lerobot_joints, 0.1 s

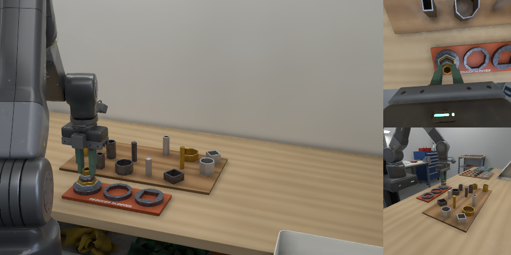R joints -20 41 100 0 39 20, 490 91 868, 0 0 -100, 0 -100 0, 21. Torso joints 461. Base. Camera -599 -496 1476, 90 25 -37, 28 -96 3
{"j1.pos": -20.4, "j2.pos": 40.6, "j3.pos": 99.7, "j4.pos": 0.1, "j5.pos": 39.4, "j6.pos": 20.0, "grip.pos": 20, "t1.pos": 461.1, "forward.pos": 0.0, "left.pos": 0.0, "turn_left.pos": 0.0}

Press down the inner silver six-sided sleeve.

{"j1.pos": -20.4, "j2.pos": 40.4, "j3.pos": 99.9, "j4.pos": 0.1, "j5.pos": 39.5, "j6.pos": 20.0, "grip.pos": 31, "t1.pos": 460.6, "forward.pos": 0.0, "left.pos": 0.0, "turn_left.pos": 0.0}
